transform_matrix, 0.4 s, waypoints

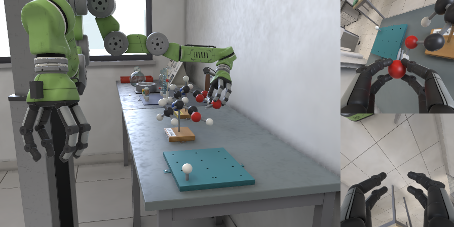R 197 -641 210, 5 -21 -98, 95 -28 11, 46, tips 18 -31 146, 18 31 147, -18 31 147, -18 -31 147. L 560 92 143, -19 -71 -68, -47 67 -57, 16, tips 19 15 145, 18 -17 145, -18 -16 145, -18 15 145. Base. Camera 448 -1223 444, -6 97 -26, 100 6 0
right matrix: 0.298 0.953 0.054 0.197 0.937 -0.281 -0.207 -0.641 -0.182 0.112 -0.977 0.210; gripper: 0.046; thumb: 0.018 -0.031 0.146; index: 0.018 0.031 0.147; middle: -0.018 0.031 0.147; ring: -0.018 -0.031 0.147
left matrix: -0.864 -0.468 -0.188 0.560 -0.211 0.674 -0.708 0.092 0.458 -0.572 -0.681 0.143; gripper: 0.016; thumb: 0.019 0.015 0.145; index: 0.018 -0.017 0.145; middle: -0.018 -0.016 0.145; ring: -0.018 0.015 0.145
base: 0.000 0.000 0.000

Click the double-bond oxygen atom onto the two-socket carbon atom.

right matrix: 0.298 0.953 0.054 0.197 0.937 -0.281 -0.207 -0.640 -0.183 0.112 -0.977 0.210; ring: -0.018 -0.031 0.146
left matrix: -0.626 -0.777 -0.074 0.544 -0.343 0.359 -0.868 0.187 0.700 -0.517 -0.491 0.099; gripper: 0.001; thumb: 0.017 -0.015 0.127; index: 0.020 0.027 0.115; middle: -0.016 0.026 0.116; ring: -0.016 -0.027 0.116
